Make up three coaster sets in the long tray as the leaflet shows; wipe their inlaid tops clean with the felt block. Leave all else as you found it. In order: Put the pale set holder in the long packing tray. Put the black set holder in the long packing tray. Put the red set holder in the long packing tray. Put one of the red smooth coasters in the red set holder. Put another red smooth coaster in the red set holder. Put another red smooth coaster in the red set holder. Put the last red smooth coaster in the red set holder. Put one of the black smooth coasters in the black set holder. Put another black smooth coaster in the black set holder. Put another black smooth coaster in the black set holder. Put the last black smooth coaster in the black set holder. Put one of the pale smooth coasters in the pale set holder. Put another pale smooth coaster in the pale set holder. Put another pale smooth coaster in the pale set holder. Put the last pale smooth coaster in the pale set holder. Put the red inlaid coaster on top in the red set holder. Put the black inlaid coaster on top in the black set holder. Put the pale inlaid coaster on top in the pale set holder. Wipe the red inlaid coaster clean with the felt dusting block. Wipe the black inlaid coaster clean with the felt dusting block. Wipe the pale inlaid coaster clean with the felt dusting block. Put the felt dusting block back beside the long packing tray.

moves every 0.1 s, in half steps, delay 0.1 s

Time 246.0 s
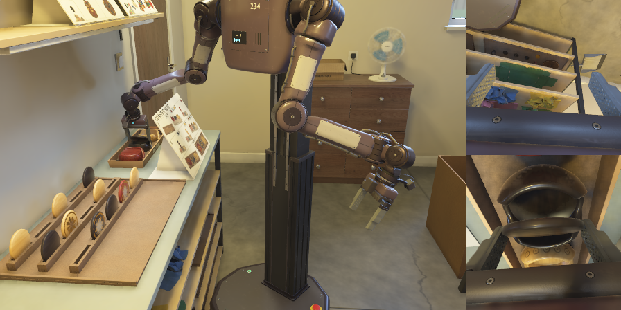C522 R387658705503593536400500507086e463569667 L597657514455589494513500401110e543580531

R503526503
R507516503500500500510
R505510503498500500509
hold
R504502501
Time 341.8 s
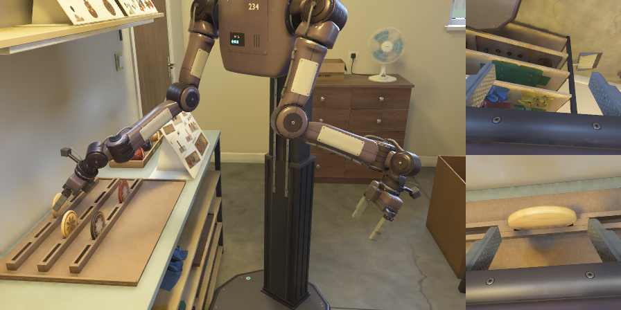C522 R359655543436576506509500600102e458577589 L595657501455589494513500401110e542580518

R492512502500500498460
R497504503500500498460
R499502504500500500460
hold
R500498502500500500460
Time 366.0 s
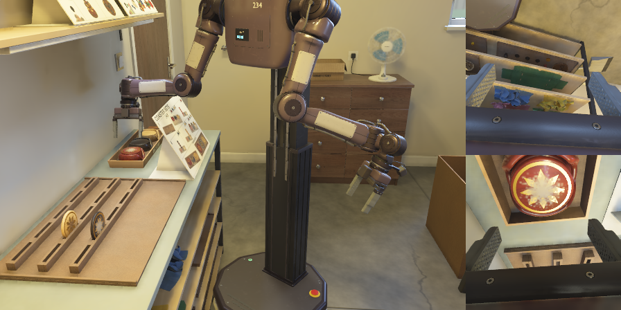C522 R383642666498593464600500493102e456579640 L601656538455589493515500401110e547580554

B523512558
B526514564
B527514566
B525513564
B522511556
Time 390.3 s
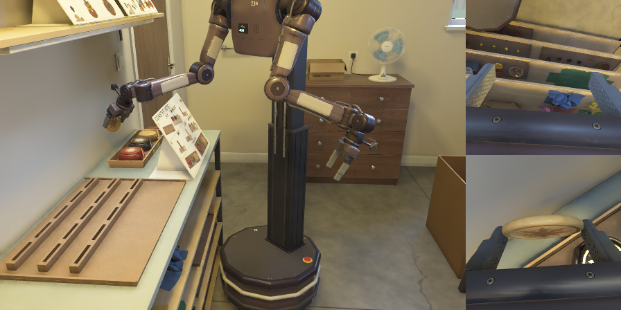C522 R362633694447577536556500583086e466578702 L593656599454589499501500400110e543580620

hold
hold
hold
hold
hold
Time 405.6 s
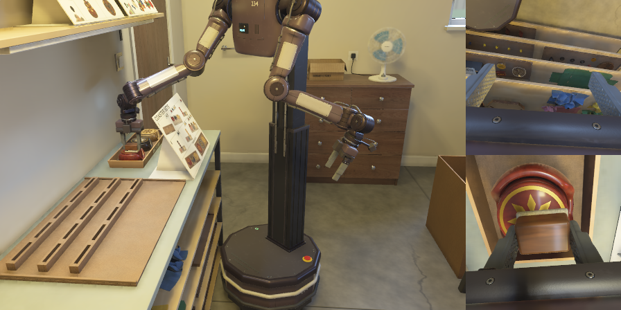C522 R387655669499600500600501493055e461565684 L593657599454589500500500400110e542580623

R501474538
R499478568
R497484594
R497490605e499526545
R496494603e498524547
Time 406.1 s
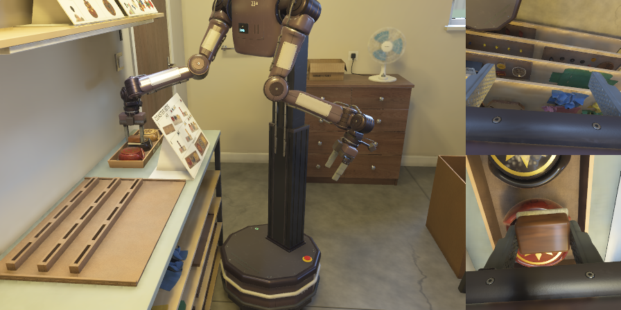C522 R387650683500600500600500493055e464569688 L593657599454589500500500400110e542580623

R497496588
R499496562
R501496538
R502496516
hold
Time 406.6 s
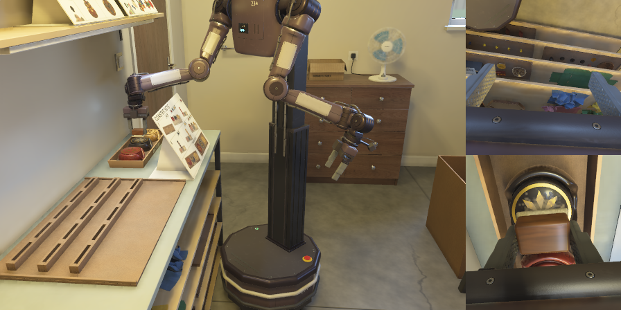C522 R386649704500600500600500493055e464574698 L593657599454589500500500400110e542580623

hold
R494508506
R488516513
R486522514
R489526512
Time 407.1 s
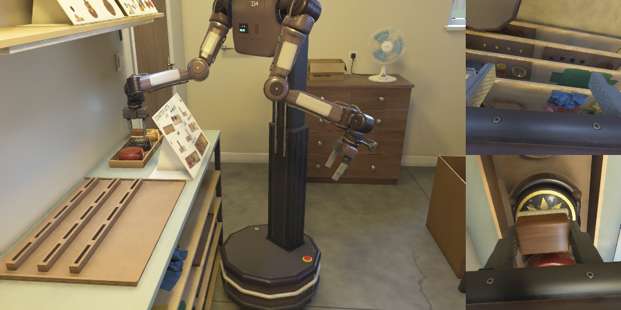C522 R385651705500600500600500493055e462573698 L593657599454589500500500400110e542580623

R494520508
R500510500
R500502481
R502502465
R517502464
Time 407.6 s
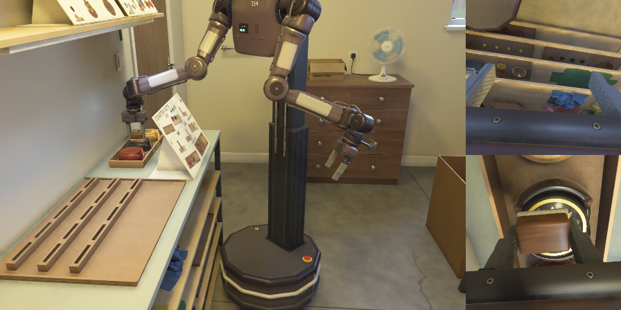C522 R383655706500600500600500492055e460572698 L593657599454589500500500400110e542580623

R534502477
R541502502
R537502525
R514502540
R490502538
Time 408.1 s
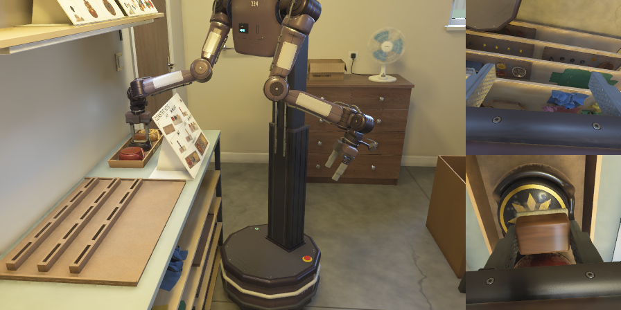C522 R389655703499600500600501493055e467575696 L593657599454589500500500400110e542580623

R469502521
R461502499
R473502478
R494502464
R518502466
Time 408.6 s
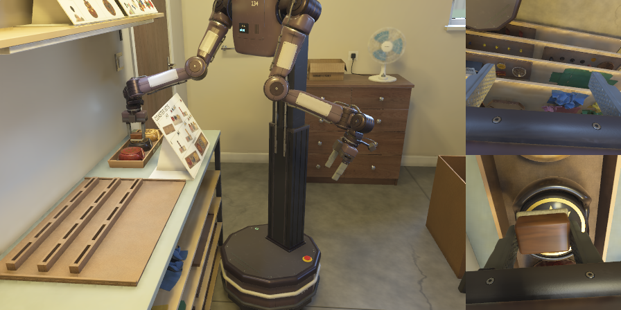C522 R383655706500600500600500492055e460572698 L593657599454589500500500400110e542580623

R537502478
R543502502
R536502523
R513502536
R488502538
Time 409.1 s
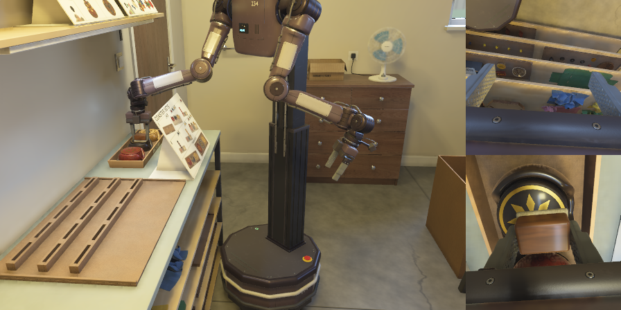C522 R389655703499600500600501493055e467575696 L593657599454589500500500400110e542580623

R469502521
R463502498
R475502477
R492502465
R517502464
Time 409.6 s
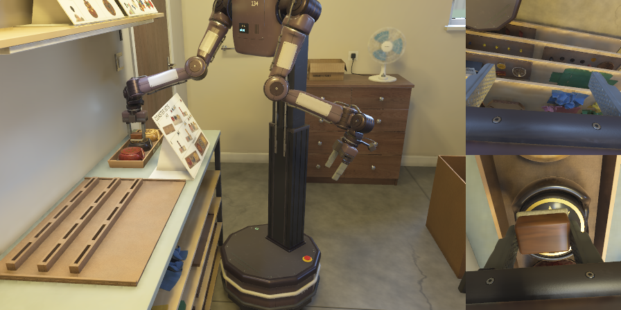C522 R383655706500600500600500493055e460572698 L593657599454589500500500400110e542580623

R536502476
R543502502
R537500521
R522490520
R507478514
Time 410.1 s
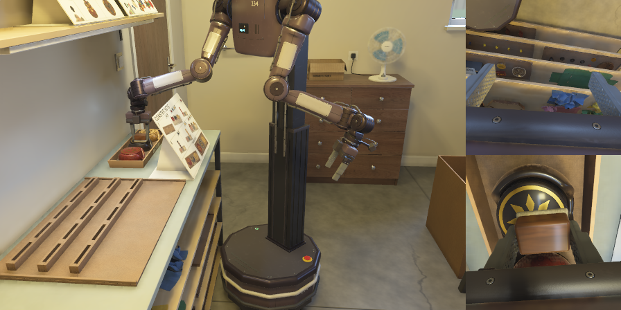C522 R390655703499600500600501493055e467574696 L593657599454589500500500400110e542580623

R500474536
R501478568
R499484594
R497490605
R498494603
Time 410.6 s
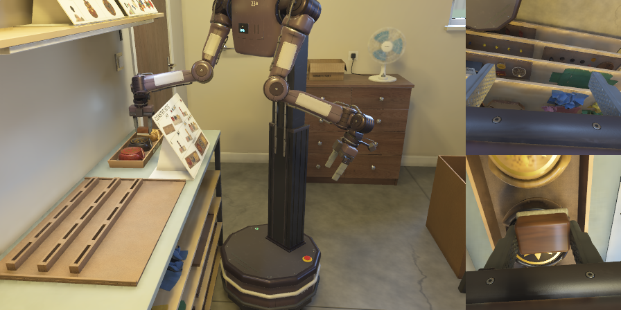C522 R390650717500600500600500493055e467577702 L593657599454589500500500400110e542580623

R500494589
R501496563
R500496536
R502498516
hold
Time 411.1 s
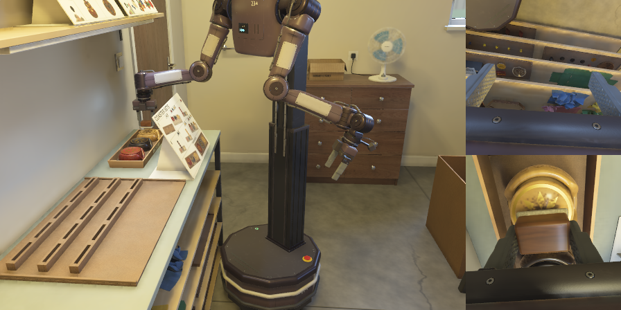C522 R389649737500600500600500493055e464578712 L593657599454589500500500400110e542580623

hold
hold
R496506506
R487514511
R485522512
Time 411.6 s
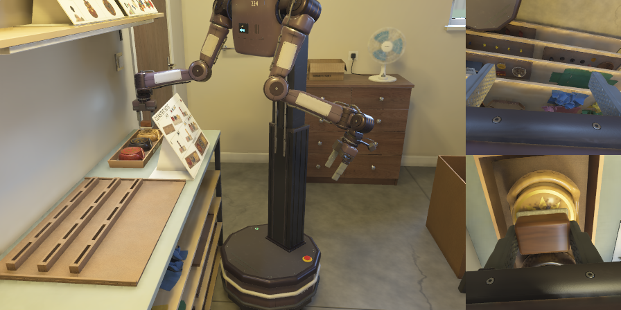C522 R388651739500600500600500493055e463578712 L593657599454589500500500400110e542580623

R487526511
R494520506
R499508498
R503502480
R506502464
